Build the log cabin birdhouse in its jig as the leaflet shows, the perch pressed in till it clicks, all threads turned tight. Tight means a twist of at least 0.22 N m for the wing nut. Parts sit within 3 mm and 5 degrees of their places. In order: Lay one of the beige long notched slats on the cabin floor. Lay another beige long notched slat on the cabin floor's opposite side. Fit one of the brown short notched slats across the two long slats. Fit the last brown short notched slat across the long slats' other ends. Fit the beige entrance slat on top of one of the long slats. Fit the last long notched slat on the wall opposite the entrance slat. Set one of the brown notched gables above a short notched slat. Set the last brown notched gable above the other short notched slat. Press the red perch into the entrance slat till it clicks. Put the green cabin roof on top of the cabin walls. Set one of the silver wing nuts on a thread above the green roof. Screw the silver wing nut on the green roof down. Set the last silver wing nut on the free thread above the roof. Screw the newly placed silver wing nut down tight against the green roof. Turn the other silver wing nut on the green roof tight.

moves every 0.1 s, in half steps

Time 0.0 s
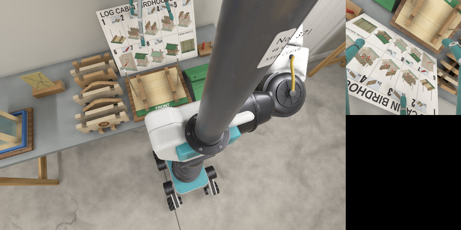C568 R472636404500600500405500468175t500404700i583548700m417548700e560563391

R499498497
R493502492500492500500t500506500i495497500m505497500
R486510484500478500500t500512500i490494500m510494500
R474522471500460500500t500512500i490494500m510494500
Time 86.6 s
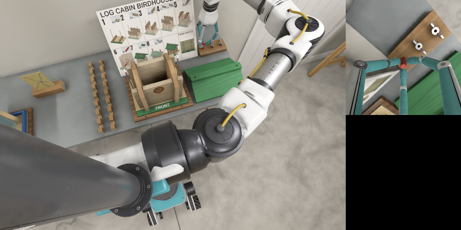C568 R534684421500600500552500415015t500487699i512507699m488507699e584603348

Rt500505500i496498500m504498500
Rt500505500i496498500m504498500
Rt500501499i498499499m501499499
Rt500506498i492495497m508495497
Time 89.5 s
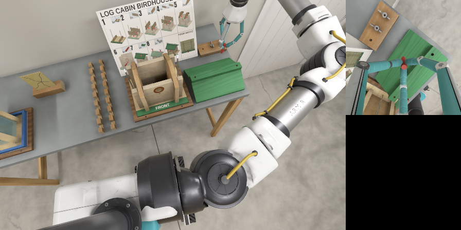C568 R555660392500600500537500407007t500491699i509505699m491506699e592595311

B454535429
B452537424
B450538422
B449538422
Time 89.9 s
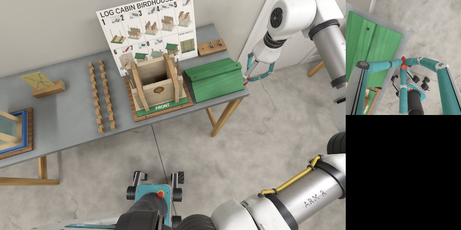C568 R572660352500600500519500402007t500491699i509505699m491506699e592595259

B450537423
B453535426
B456533431
B460530438
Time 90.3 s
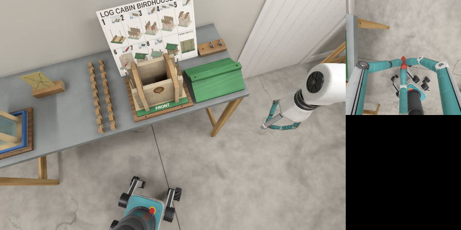C568 R583660303500600500496500400007t500491699i509505699m491506699e582595209

B465526446
B471521455
B477516466
B485510477
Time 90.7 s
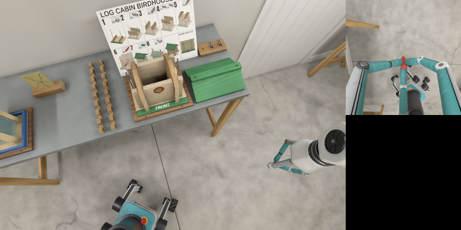C568 R583659267500600500480500402007t500491699i509505699m491506699e569595179

B493504489
hold
hold
hold
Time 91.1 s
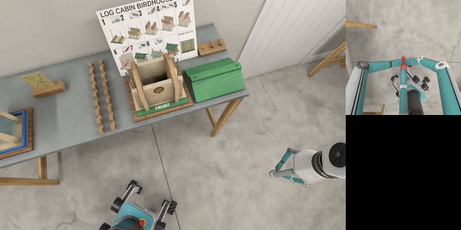C568 R583660263500600500478500403007t500491699i509505699m491506699e568595175

hold
hold
hold
hold
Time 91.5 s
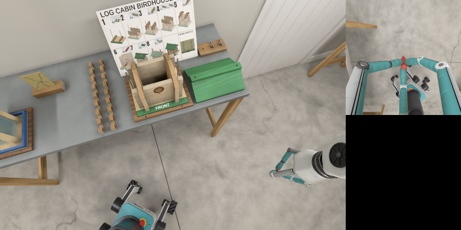C568 R583660263500600500478500403007t500491699i509505699m491506699e568595175

hold
R486502515510498507500
R471508535520496517500
R449518559536494530500
